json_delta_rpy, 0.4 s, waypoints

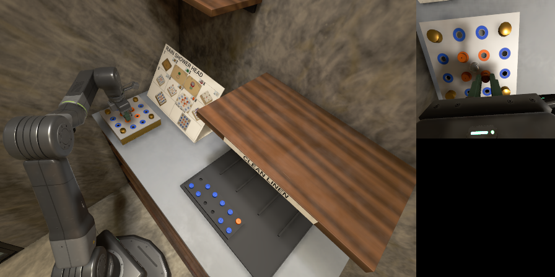R 528 375 78, 8 -1 -100, -16 -99 0, 19. Base. Camera 216 -278 803, 52 32 -79, 63 -77 10

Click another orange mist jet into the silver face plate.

{"arm": {"position": {"x": 0.1, "y": -0.8, "z": -9.8}, "grip": 0.00}}
